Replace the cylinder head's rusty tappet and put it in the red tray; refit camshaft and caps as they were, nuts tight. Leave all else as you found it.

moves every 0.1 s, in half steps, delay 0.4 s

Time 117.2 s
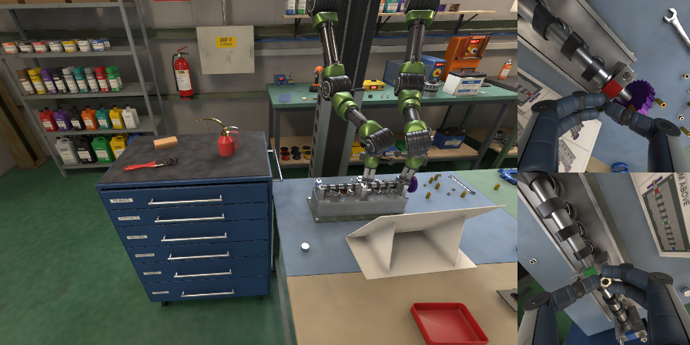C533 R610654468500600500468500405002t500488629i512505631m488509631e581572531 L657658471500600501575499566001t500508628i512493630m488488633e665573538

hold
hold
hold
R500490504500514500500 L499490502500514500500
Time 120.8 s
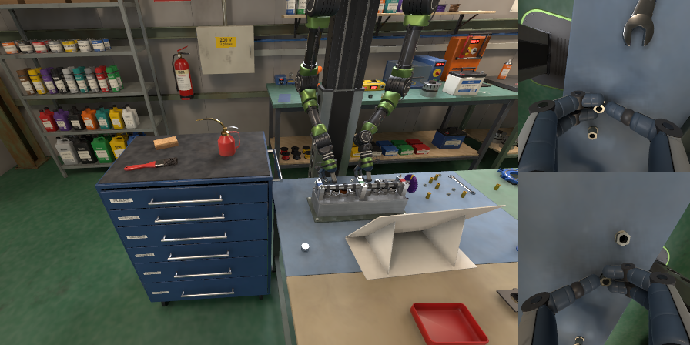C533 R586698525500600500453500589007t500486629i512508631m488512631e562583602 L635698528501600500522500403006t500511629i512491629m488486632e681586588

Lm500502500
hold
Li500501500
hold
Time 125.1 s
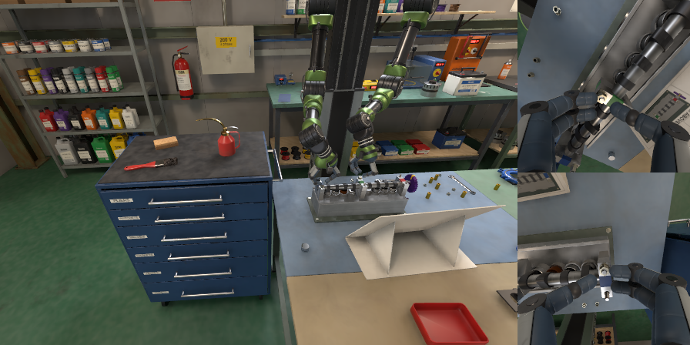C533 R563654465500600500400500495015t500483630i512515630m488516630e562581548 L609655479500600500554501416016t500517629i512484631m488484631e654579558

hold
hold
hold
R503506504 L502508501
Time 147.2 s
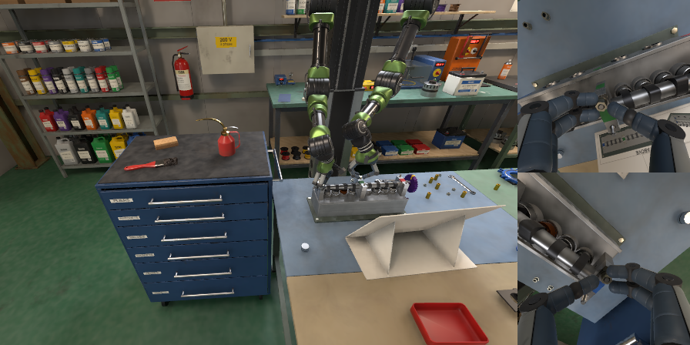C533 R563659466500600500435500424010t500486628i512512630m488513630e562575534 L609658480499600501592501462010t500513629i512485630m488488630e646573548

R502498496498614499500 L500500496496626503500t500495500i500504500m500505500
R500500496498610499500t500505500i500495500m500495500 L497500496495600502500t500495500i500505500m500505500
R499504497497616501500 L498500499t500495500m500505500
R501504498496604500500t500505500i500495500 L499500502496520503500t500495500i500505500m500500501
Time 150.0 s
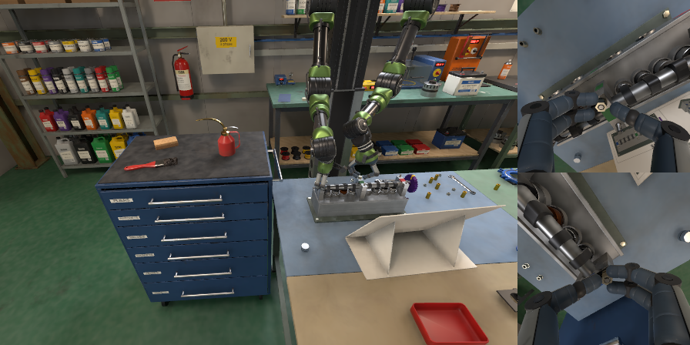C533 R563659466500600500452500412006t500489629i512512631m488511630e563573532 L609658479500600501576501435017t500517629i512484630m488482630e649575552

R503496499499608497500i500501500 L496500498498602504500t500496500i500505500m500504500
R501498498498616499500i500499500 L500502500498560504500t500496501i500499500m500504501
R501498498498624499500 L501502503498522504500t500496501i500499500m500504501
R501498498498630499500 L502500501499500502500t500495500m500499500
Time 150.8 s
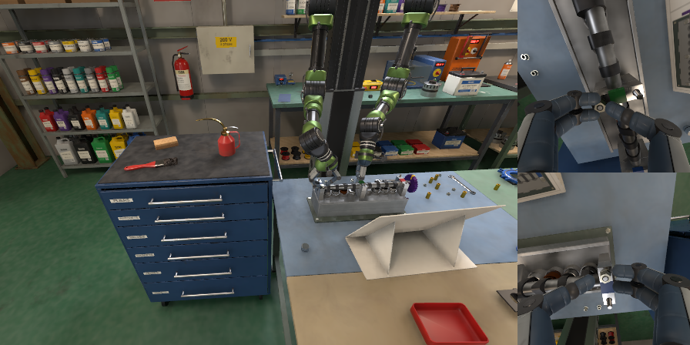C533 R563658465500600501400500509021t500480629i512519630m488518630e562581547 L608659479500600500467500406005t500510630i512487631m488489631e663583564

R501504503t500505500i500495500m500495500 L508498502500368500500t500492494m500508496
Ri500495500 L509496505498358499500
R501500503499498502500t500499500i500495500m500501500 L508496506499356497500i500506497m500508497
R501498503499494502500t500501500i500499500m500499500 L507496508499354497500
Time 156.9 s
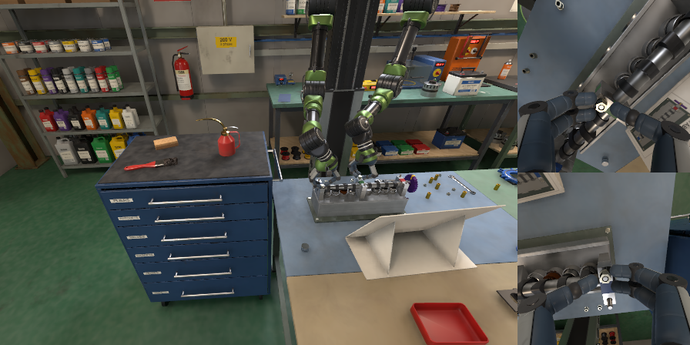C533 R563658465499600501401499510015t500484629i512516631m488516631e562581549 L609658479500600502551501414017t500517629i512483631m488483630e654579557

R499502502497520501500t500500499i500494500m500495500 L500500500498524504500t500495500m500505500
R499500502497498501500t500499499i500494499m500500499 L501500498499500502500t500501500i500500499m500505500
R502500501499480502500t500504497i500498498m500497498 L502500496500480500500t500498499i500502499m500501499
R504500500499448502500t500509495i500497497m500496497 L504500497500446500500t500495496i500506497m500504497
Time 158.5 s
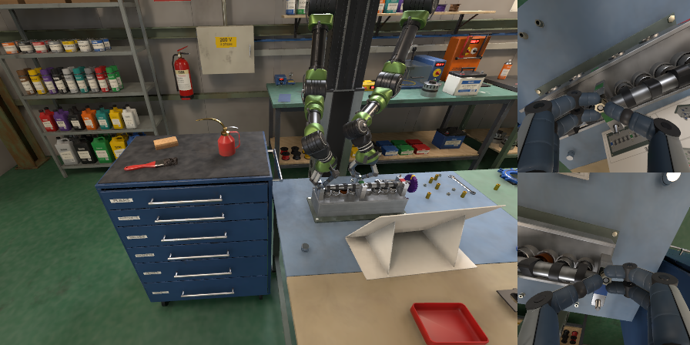C533 R563659465500600499411499454002t500490628i512509631m488509631e562578540 L610659479499600500592501460003t500509629i512487631m488490631e647573549

hold
L502500505500500500500
hold
hold
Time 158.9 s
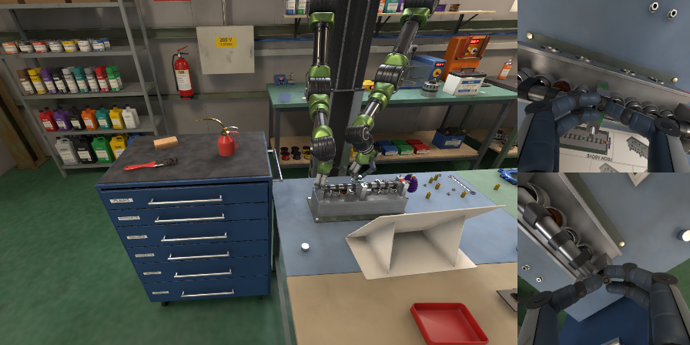C533 R563659466500600500453500412002t500490628i512509631m488509631e563573532 L610659480500600500596500527003t500509629i512487630m488490630e640563537

hold
R503500504500504500500t500507496i500493496 L502498505500504500500t500493496i500507497m500506496
R503500504500516500500t500503499i500497499m500497499 L504496505500516500500t500497499i500503499m500503499
R504498502500552500500t500499500i500501500m500501500 L503496504500556500500t500501500i500499500m500499500
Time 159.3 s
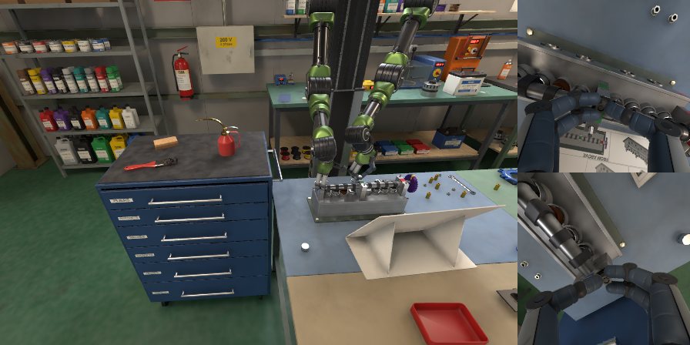C533 R563659466500600500455500411002t500490628i512509631m488509631e563573531 L610659480500600500596500529003t500509629i512487630m488490630e640562536

R504496502499590502500t500498500i500502500m500502500 L501494503500600500500t500502500i500498500m500498500
R502496501499620502500t500497499i500504500m500503500 L500494500500632500500t500503500i500497500m500496500
R502496501500630500500t500496500i500505500m500504500 L500494500498644499500t500504500i500496500m500495500
R500496500499634497500t500495500i500506500m500505500 L500496500498648499500i500498500m500495500
R501496498498634499500i500505500 L499498497497648501500t500503499i500500499
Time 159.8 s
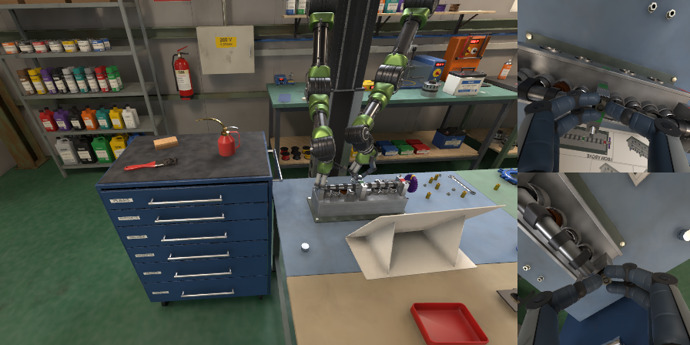C533 R563659466500600500446500416003t500490629i512509631m488510631e563574532 L610659480500600500598500519004t500510629i512487631m488490631e641565538

R501498498498634499500i500502500m500502500 L499500497497648501500i500501500
R502498496498632499500t500504501i500495500m500495500 L497500496497646501500t500496500i500504500m500504500
R501500498498624499500i500495500 L499500497497636501500t500496501i500505500m500505500
R501500498498614499500i500495500 L497500496496626503500i500505500m500505500
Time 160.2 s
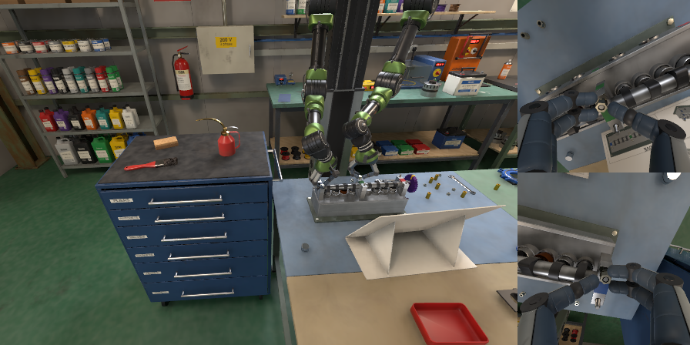C533 R563658465499600500404500472012t500485629i512514631m488514631e561579543 L609658480500600501582501442012t500514629i512483631m488486631e649575552

R500502500497588501500t500505500i500495500m500495500 L499500497496600503500t500501500i500505500m500505500
R500502500497552501500t500501500i500495500m500499500 L500500500t500499499i500501499m500501499
R499500502497518501500i500495500 L500500500496520503500t500495497i500504498m500503498
R502500501498498499500i500494499 L501498498497500501500t500491495i500506496m500505497
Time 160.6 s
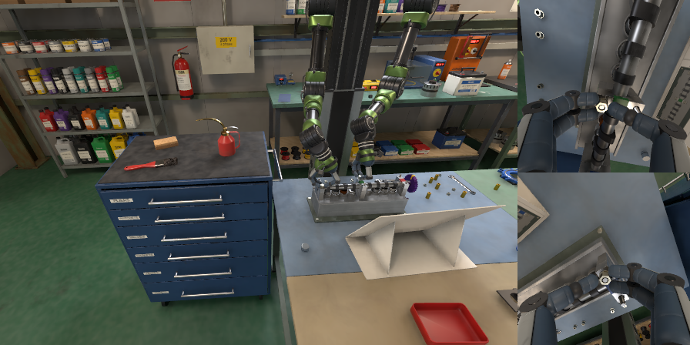C533 R563658465500600501412499548010t500486630i512513631m488513631e564583556 L609659479501600502510502401009t500513629i512486631m488487631e659581561

R502500501498478499500t500505497i500498498m500496498 L500496496499476502500t500493496m500504498
R504498500499446502500t500509495i500497497m500494497 L502496496499442502500m500505497
R506496501499416502500t500512493i500495496m500491496 L504496497499408502500t500494496i500508496m500506497
R505496503500392500500t500508495i500496497m500493496 L505496498498382499500t500493495m500507496
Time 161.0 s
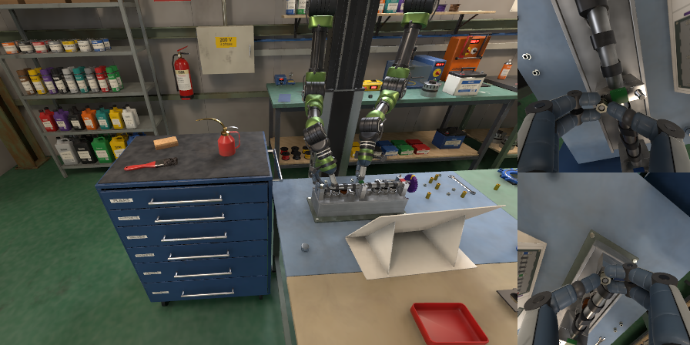C533 R563659465500600500437500578006t500487631i512509631m488511631e565585562 L608659479501600501467501405006t500512629i512487631m488490630e663583564

R504496505500380500500t500507496 L507496499498366499500
R503498506500372500500i500495497m500492496 L508496502498358499500t500493496
R505498507500370500500t500508494m500491495 L509496505498354499500
R504496509501370498500t500509494i500494496m500490495 L508496506499354497500
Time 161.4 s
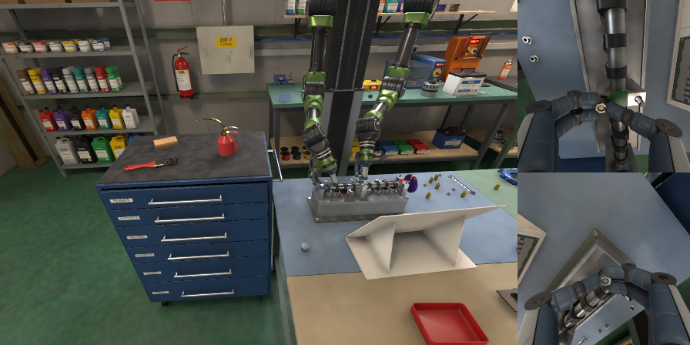C533 R563659465500600500424500565004t500489630i512508631m488511631e564584558 L608659479500600501486501401005t500510628i512487631m488489630e661582563

R504498509503370499500 L508496506499354497500
R502498508503370499500 L507496508499354497500
R501498507502374501500t500507496i500495497m500492496 L504496509501360498500t500495497i500507497m500505497
R502498505503412499500t500503499i500498499m500497499 L505496507502400496500t500498499i500503499m500502499
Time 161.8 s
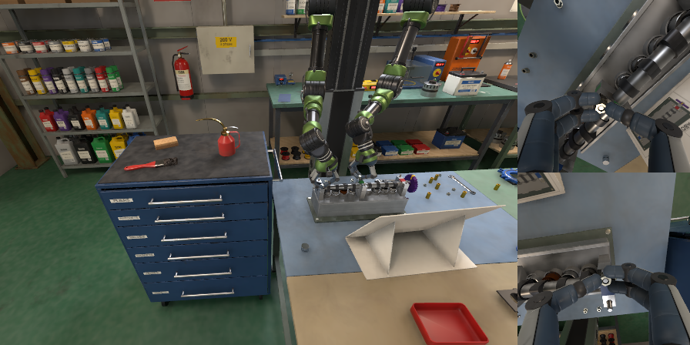C533 R563659465499600499400499499003t500489629i512508631m488511631e562580546 L609659479499600501560501420005t500510628i512487631m488489630e652577555

R502498505501462498500t500499500i500501500m500501500 L505496507502456496500t500501500i500499500m500499500
R503496504500530500500t500498500i500502500m500502500 L504496505501532498500t500502500i500498500m500498500
R502494501500584500500t500496500i500503500m500503500 L501494503500592500500t500503500i500497500m500497500
R502494501500618500500t500495500i500504500m500504500 L502494501500630500500t500504500i500496500m500496500
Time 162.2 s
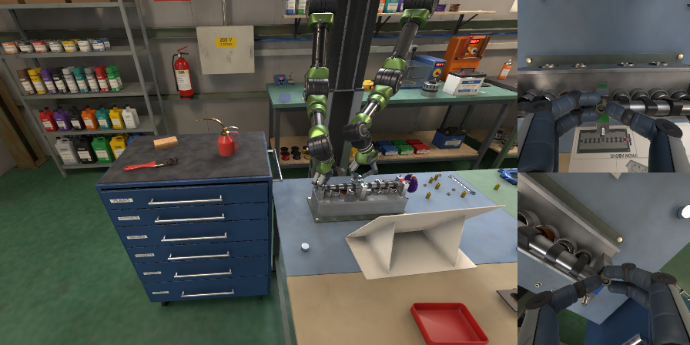C533 R563659465500600499437499423003t500490629i512508630m488512631e563575534 L609659480499600499600501504005t500510628i512487631m488490630e643568542

R500494500500630500500i500507500 L500494500500642500500t500503500i500498500
R502496501498634499500i500506500m500502499 L501496498498646499500
R501498498498634499500i500505500m500500499 L500498496498648499500t500502500
R502498496498634499500i500502500 L499500497497648501500m500499500
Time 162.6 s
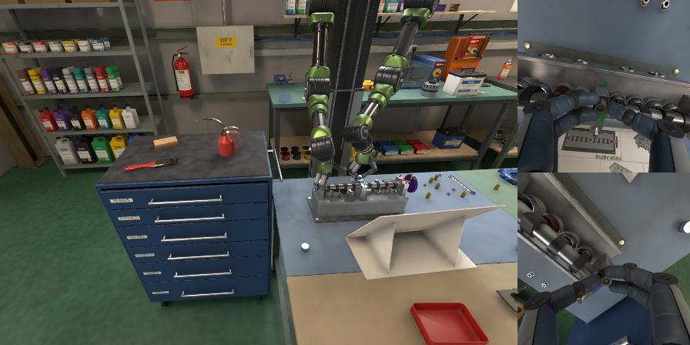C533 R564659466500600500436500423007t500487629i512510630m488514631e563575534 L610659480500600500600500504008t500512628i512486631m488488630e642567541

R500498496498634499500t500503500i500497500m500496500 L497498496497646501500t500498501i500504500m500503500
R502498496498626499500t500505500i500495500m500495500 L497500496497638501500t500496501i500506500m500505500
R501500498498616499500t500505500i500495500m500495500 L497500496496626503500
R501500498496594500500t500505500i500495500m500495500 L497500496496604503500t500495500i500506499m500505500
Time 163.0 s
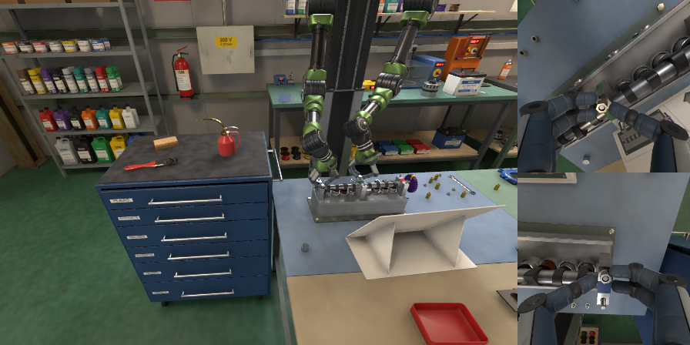C533 R563658466499600500401500490016t500483630i512516631m488516631e562580546 L609658480500600501569501428014t500515628i512483631m488485630e651577555

R498502499t500499500i500495500m500495500 L498500499t500495500i500501499m500505500
R499500502497520501500t500499500i500495500m500499500 L500500500496524503500t500499500m500505500
R500500500498500499500i500495500m500501500 L503498499499500502500t500499499i500502498m500501499
R503498499500482500500i500494499 L502498496499480502500t500496497i500506497m500502498
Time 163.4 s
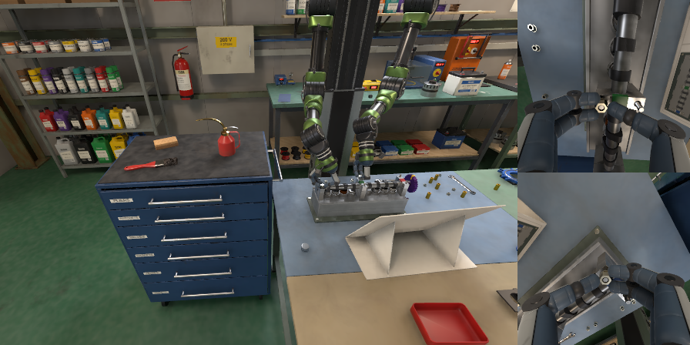C533 R563658465500600502420499560008t500487630i512513631m488512631e564584558 L609659479501600502493502400008t500513629i512488631m488488631e660582563

R504498500499450502500t500503498i500499499m500498499 L504498497500446500500t500492494i500508496m500505496
R506496501499420502500t500506496i500497497m500494498 L505496498500412500500t500491494i500509496m500507496
R505496503500394500500t500509494i500494495m500492496 L507496499500384500500t500493495i500508496
R504496505500380500500m500492496 L506496501498368499500t500493496
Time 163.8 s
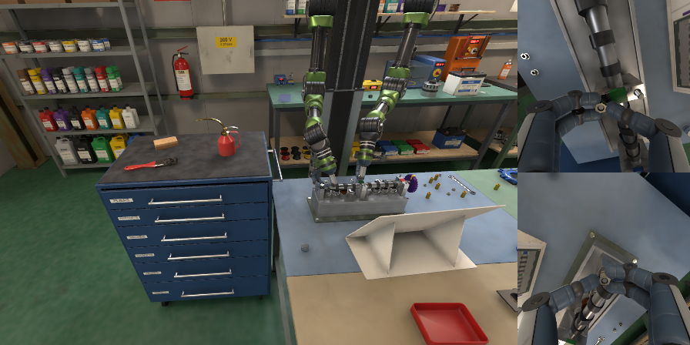C533 R563659465500600500436500577007t500486630i512509631m488510631e565585562 L608659479500600500468500405004t500511630i512488631m488491631e663583564

R506496506501372498500t500508495i500492495m500491495 L508496502498360499500i500508496
R505496507501370498500 L509496505498356499500
R505496507501370498500t500508496 L508496506498354499500
R504496509500370500500 L507496508499354497500
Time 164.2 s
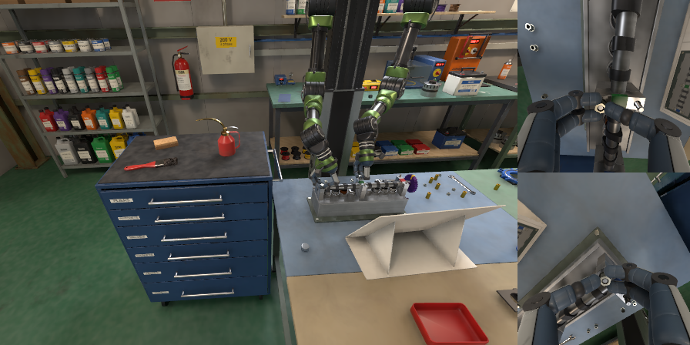C533 R563659465499600500412499547005t500488629i512509631m488511631e564583556 L609659479500600501510501401002t500509628i512489631m488492630e659581562

R502498508502370501500 L504498509501354498500
R502498505502372501500 L500498509501358498500
R502498505503404499500 L501498507501394498500
R502498505503446499500 L501498507503440499500
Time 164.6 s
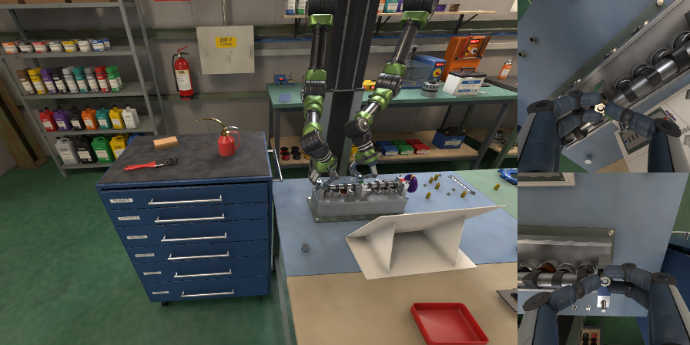C533 R563659465499600499402499482004t500488628i512508631m488511631e562579543 L609659479499600500575501433002t500509628i512489631m488492630e649576552

L502498505
hold
hold
R503498506500504500500t500506497i500494496
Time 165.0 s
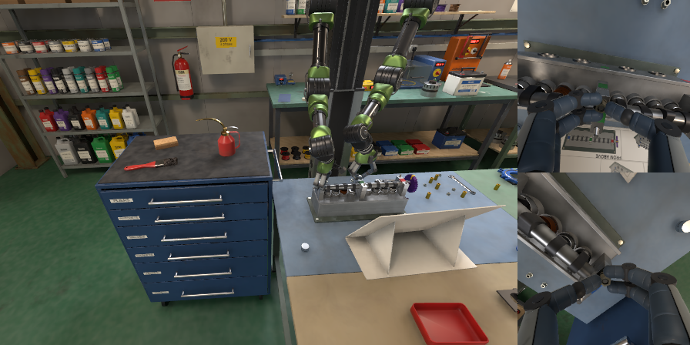C533 R563659465500600499447499415004t500489628i512508631m488511631e563574533 L610659480500600499598500520002t500509629i512489630m488492629e640564538

R503498506500516500500t500502499i500497499m500496499
R504496505500552500500t500499500i500501500m500501500
R504494502499590502500t500498500i500502500m500502500
R502494501500620500500t500496500i500504500m500503500
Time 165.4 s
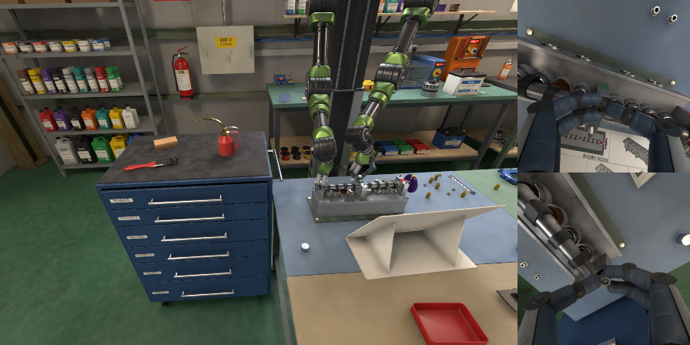C533 R563659465500600500455500411004t500489628i512508631m488511631e563573531 L610659480500600500596500529002t500509629i512489630m488492629e640562536

R502496501500630500500t500495500i500505500m500503499
R500496500500634500500t500497500 Li500509495m500504498
R500498500500634500500t500499500i500503500m500502500
R500498500498634499500i500503500m500501500
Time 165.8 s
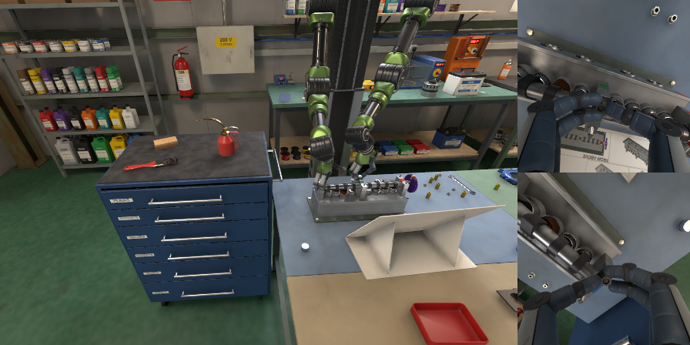C533 R564658465500600500435500424006t500488629i512509631m488513632e562575534 L610659480500600501596500529002t500509629i512489630m488493629e640562536

R500498500498634499500t500503501i500495500m500495500
R500500500498634499500t500504501
R501502498497626501500t500504501m500495500
R500502500496586500500i500494499m500494499
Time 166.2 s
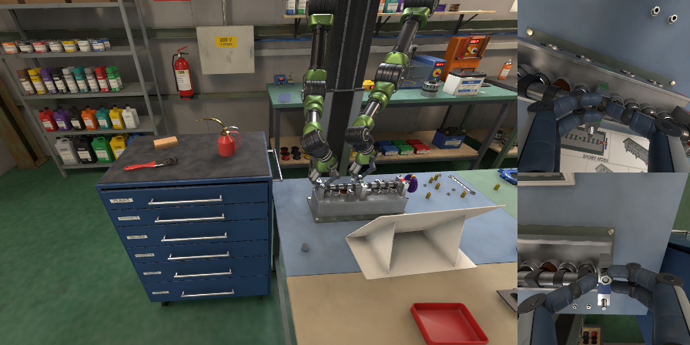C533 R563658465499600500402499482013t500484629i512513631m488515631e562580546 L610659480500600501596500529002t500509629i512489630m488493629e639562535

R501500503496540500500t500501499i500499499m500499499
R502500501497508501500t500504497i500497498m500496497
R504498502499488502500t500508495i500496497m500494496
R504496500499452502500t500510493i500494496m500492495
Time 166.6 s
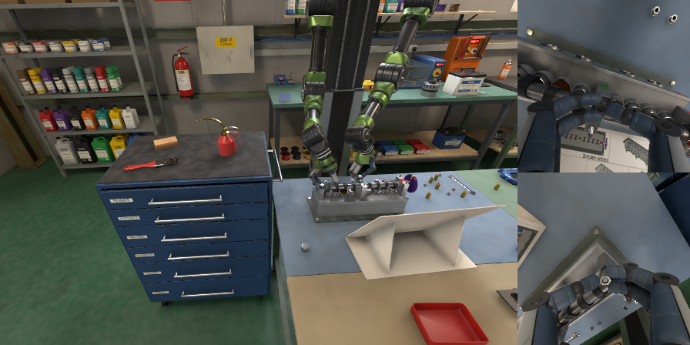C533 R563658465500600502424499565007t500487630i512510631m488512631e564584559 L610659480500600500596500529002t500509629i512489630m488492629e639562535

R505496503500412500500t500507495i500495497m500492496
R505496503500382500500t500508495
R506496506500372500500m500491495
R505496507498370499500
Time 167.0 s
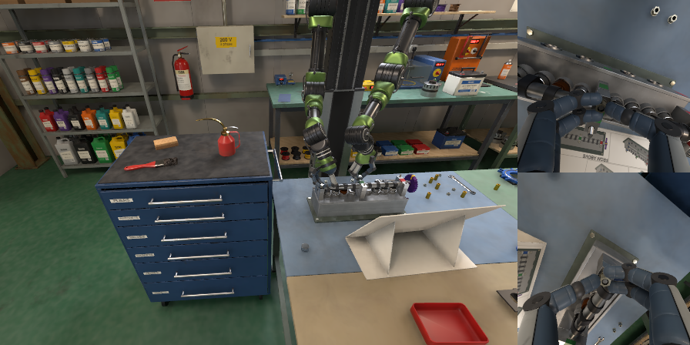C533 R563659465500600500435500576005t500488629i512508630m488512631e565585562 L610659480500600501596500529002t500509629i512489630m488493629e639562535

R505496507501370498500m500490495
R504496509501368498500
R502496508503368499500
R502498508502368501500
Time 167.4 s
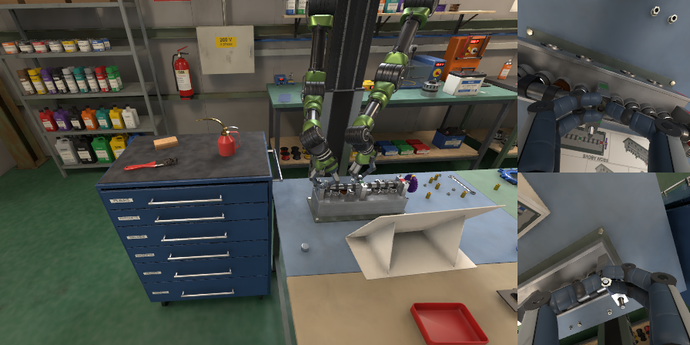C533 R563659465499600500404499526004t500489628i512508630m488512631e563582552 L610659480500600501596500529002t500510629i512489630m488493629e639562535

R501498507502378501500t500505497i500496498m500492496
R501498507502418501500t500502499i500499500m500497499
R502498505503468499500t500499500i500501500m500501500
R503496504502536501500t500498500i500502500m500502500
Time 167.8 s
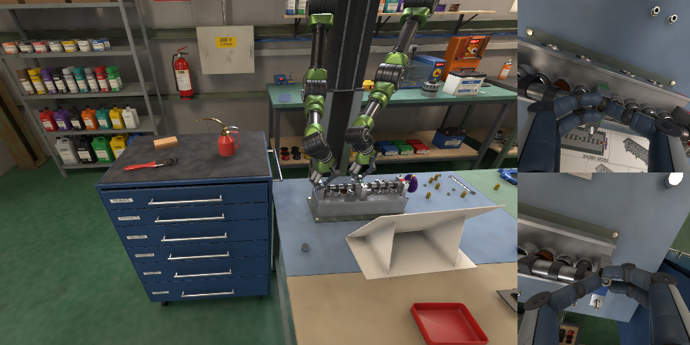C533 R563659465500600499413499451004t500489628i512508630m488512631e562577539 L610659480500600501596500529002t500510629i512489630m488493629e640562536

R502494501500586500500t500496500i500503500m500503500
R500494500499620502500t500496500i500504500m500504500
R499496502500630500500i500503500
R500498500500632500500i500505500m500501500
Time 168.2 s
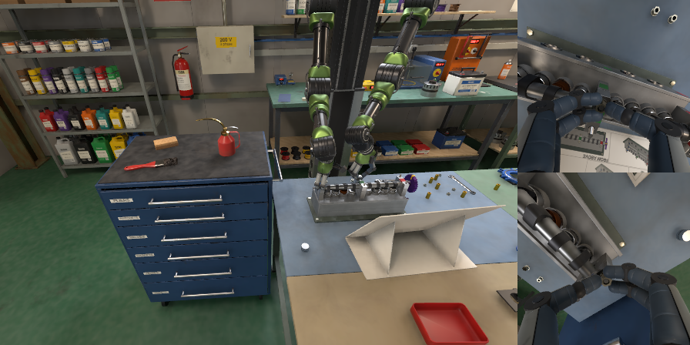C533 R563659466500600499450500413004t500489628i512508630m488513631e563574532 L610659480500600501596500529002t500510629i512489630m488493629e640562536

R500498500498632499500
R500498500498632499500m500499499
R500498500498632499500t500503501i500496500m500495499
R500500500497632501500t500504501m500494499
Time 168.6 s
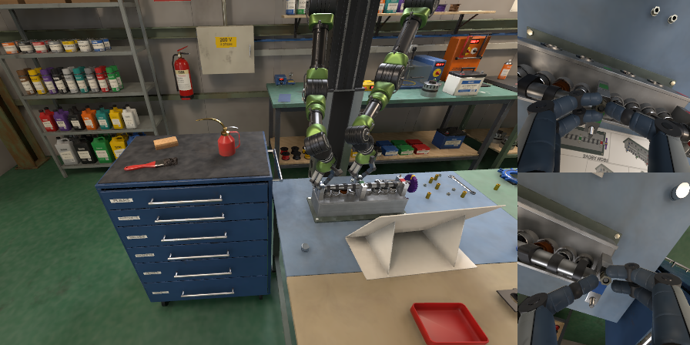C533 R563658465499600500411499455013t500485629i512512630m488517631e562577540 L610659480500600500596500529002t500510629i512489630m488493629e639562536

R501502498497624501500m500495500
R500502500496586500500t500505500i500495500m500495500
R499502502496540500500t500499500i500495500m500495500 Li500509494m500503499
R501500503497506501500t500502498i500499499m500498499
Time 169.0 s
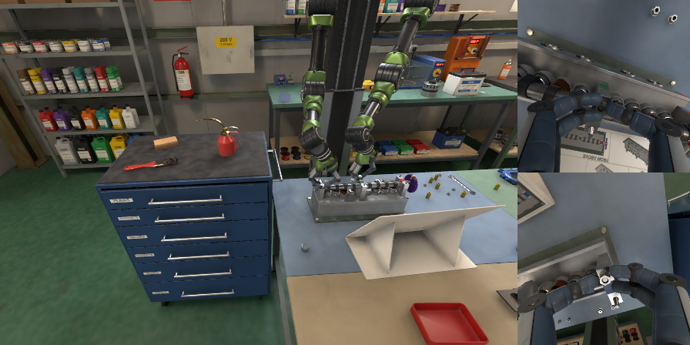C533 R563658465500600501405500531014t500485629i512515630m488516631e563583553 L610659480500600501596500529002t500510629i512489630m488493629e639562535

R502500501499488502500t500506496i500498498m500496498
R504500500499450502500t500510494i500496497m500495497
R505498503499412502500t500510494i500495497m500494497
R504498505499382502500i500493497
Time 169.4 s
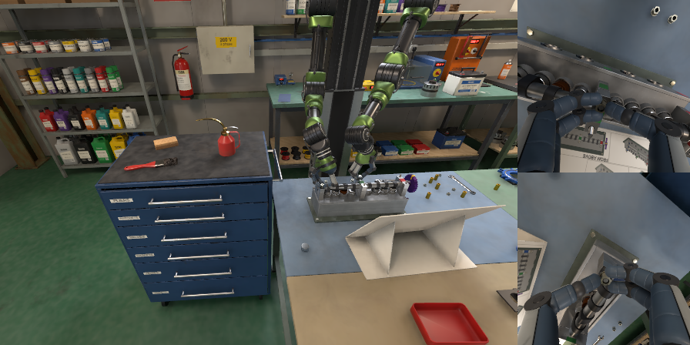C533 R563658465501600500437500577006t500488630i512510631m488511631e565585562 L610659480500600500596500529002t500509629i512489630m488492630e639562535

R504498505500370500500i500493496
R503498506500368500500t500508495
R503498506500368500500
R502498508501368498500
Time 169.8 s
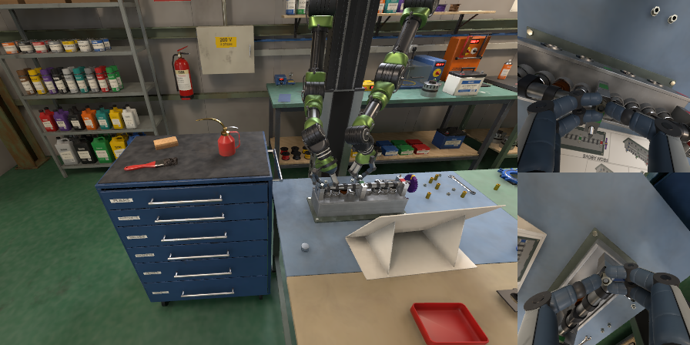C533 R563659465500600500420500561004t500489629i512510630m488511630e564584559 L610659480500600500596500529002t500510629i512489630m488492630e639562535

R502498508501368498500
R501500507503368499500
R500500504502376501500
R500500504502412501500
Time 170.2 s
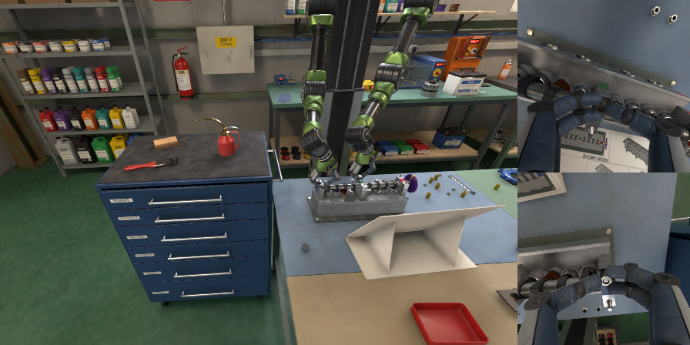C533 R564659465499600499401499488004t500489628i512511630m488511630e562580546 L610659480500600500596500529002t500510629i512489630m488493630e639562535

hold
hold
hold
R503500504502500501500
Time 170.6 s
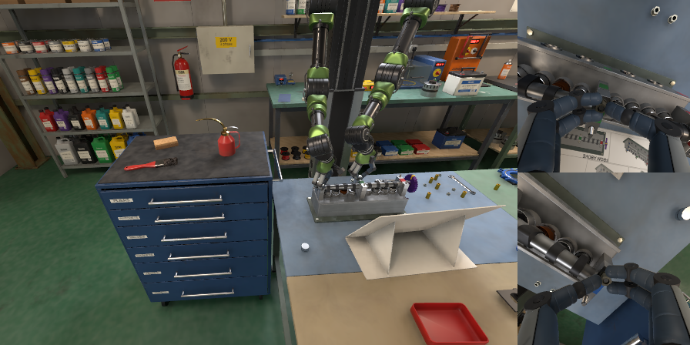C533 R563659466500600499438499422004t500489628i512511630m488510629e562575534 L610659480500600500596500529002t500510629i512489630m488493630e639562536

hold
hold
R503500504500504500500t500506497i500494497m500495498
R503498504500514500500t500502499i500498499m500498499
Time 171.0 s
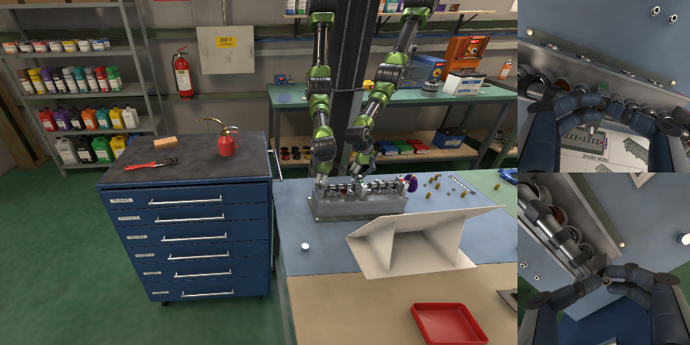C533 R563659466500600499454500411004t500489628i512511630m488510630e563574532 L610659480500600500596500529002t500510629i512489630m488493630e639562536

R504496502500550500500t500499500i500501500m500501500
R504496502499590502500t500498500i500502500m500502500
R502496501500620500500t500497500i500504500m500503500
R500496500500632500500t500497500i500504500m500503500
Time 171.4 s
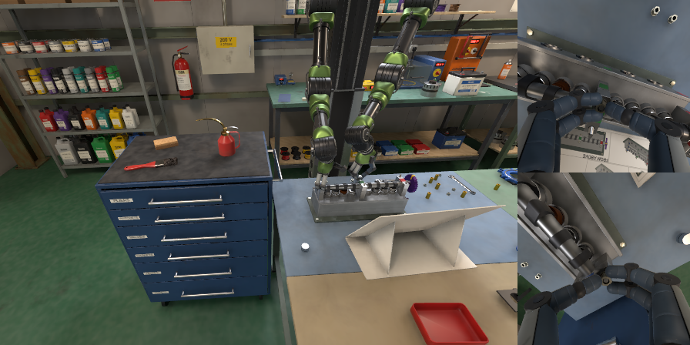C533 R563659466500600500454500411004t500489628i512511630m488511630e563573532 L610659480500600500596500529002t500510629i512489630m488493630e639562536

R500496500498634499500
R500496500498632499500t500504501i500496501m500496501
R502500501498632499500
R500502500498624499500i500495500
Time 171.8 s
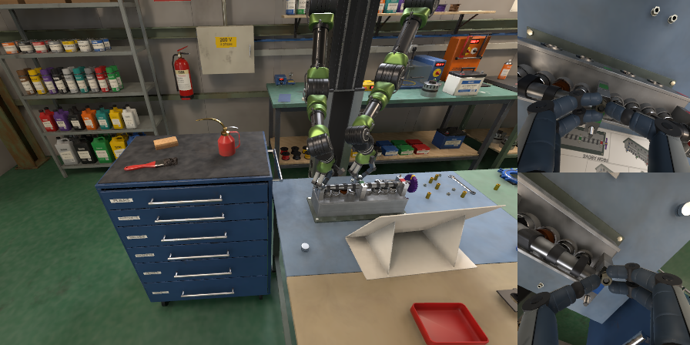C533 R564658465499600500421499438009t500487629i512513630m488513630e562576537 L610659480500600500596500529002t500510629i512489630m488493630e639562536

R500502500498586499500t500499500i500494500m500495500
R500502500t500503498i500498499m500498499
R502500501497508501500t500507495i500497497m500495496
R504500502497488501500t500511493i500495496m500492495 Li500510493
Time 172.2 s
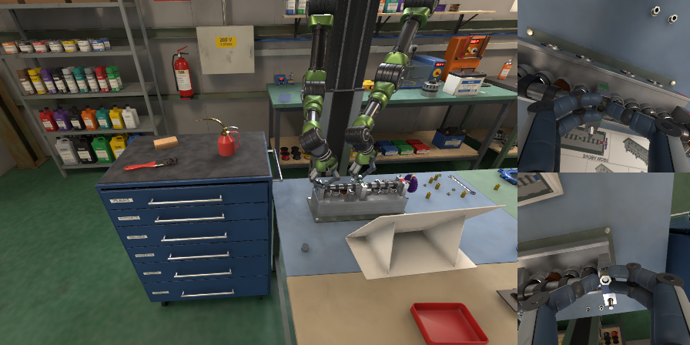C533 R563658465500600501401499513007t500487630i512512631m488512631e562582550 L610659480500600500596500529002t500510629i512489630m488492630e639562536

R504498502499450502500m500491495
R504496505500410500500t500506497i500496498m500493497
R503496506500380500500m500494497
R503496506500370500500t500506496i500495497m500494496
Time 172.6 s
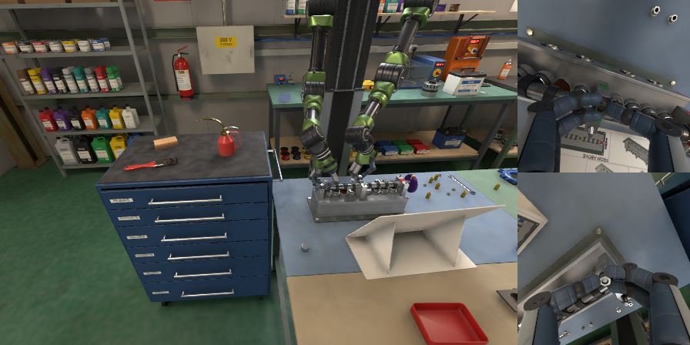C533 R563659465500600501412500548005t500488630i512510631m488512631e564583556 L610659480500600500596500529002t500510629i512489630m488492630e639562535

R502496508500370500500t500507496i500494497m500493496
R502496508501370498500t500508495m500492495
R501498507503370499500
R500500504503376499500i500493496
